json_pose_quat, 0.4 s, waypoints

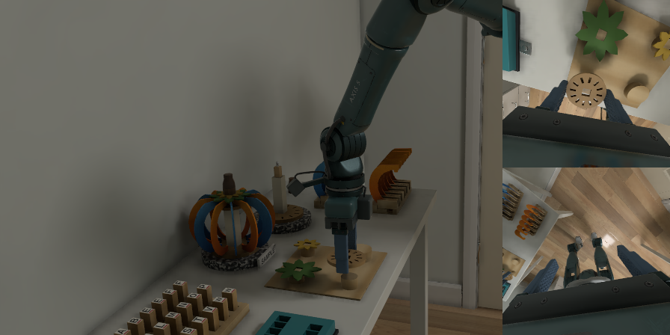R 345 -72 406, 0 0 -100, 0 -100 0, 110. L 134 563 60, 0 0 -100, 69 -73 0, 67. Base. Camera -688 1134 518, 87 -42 -27, -46 -89 -8
{"right": {"position": [0.345, -0.072, 0.406], "rotation": [0.000, 1.000, 0.000, 0.000], "gripper": 0.110}, "left": {"position": [0.134, 0.563, 0.060], "rotation": [0.002, -0.929, -0.370, -0.002], "gripper": 0.067}, "base": [0.000, 0.000, 0.000]}

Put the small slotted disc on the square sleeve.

{"left": {"position": [0.204, 0.549, 0.114], "rotation": [0.002, -0.935, -0.355, 0.002], "gripper": 0.062}}
